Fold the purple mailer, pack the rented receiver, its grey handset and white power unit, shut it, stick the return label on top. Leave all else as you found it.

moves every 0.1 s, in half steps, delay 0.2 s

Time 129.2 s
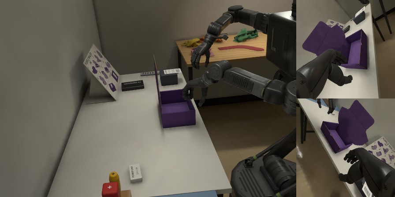C527 R566644621495600497416494447049t515515624i521579625m504579625r488580621l472582609e636589698 L541648525480598502557514419050t514486624i521421625m504421625r487420621l473418610e615616447

L521494483502488497500e521572529
L535492473502484494500e530592545
L552490458501478491500e539608565
L567490447502472489500e544612578
L576488438502468489500e541600586
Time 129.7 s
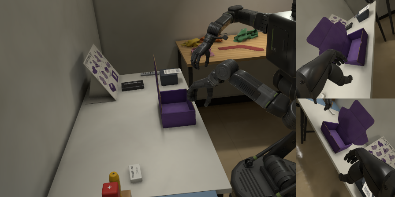C527 R566644621495600497416494447049t515515624i521579625m504579625r488580621l472582609e635589698 L547647520484599503565513425050t514486624i521421625m504421625r487420621l473418610e621636454

L581486434503464488500e536584589
L585486432502462487500e527564586
L575488442502468487500e515542568
L545494465501482491500e504520537
Le497504512
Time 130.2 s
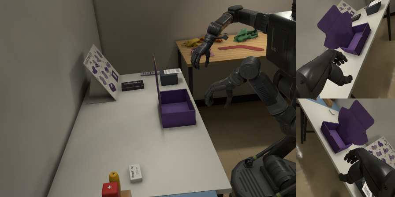C527 R566644621495600497416494447049t515515624i521579625m504579625r488580621l472582609e635589698 L565644505492600503584509446050t514486624i521421625m504421625r487420621l473418610e632659473

L500498500498500499500
hold
L500498500
B502495505
B505486515
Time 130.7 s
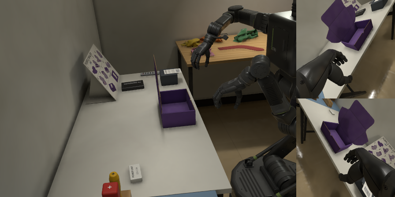C527 R566644621495600497416494447049t515515624i521579625m504579625r488580621l472582609e635589698 L571644500495600503589505454050t514486624i521421625m504421625r487420621l473418610e633662478

B509474527
B513463538
B517453548
B520446556
B522443560
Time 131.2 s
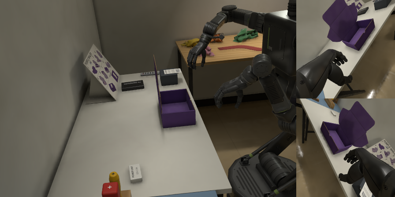C527 R559643622495600497420494441049t515515624i521579625m504579625r488580621l472582609e623589705 L572643502495600502591506460050t514486624i521421625m504421625r487420621l473418610e635661485

B523442562
B523442561
B521446556
B518452551
B514461541
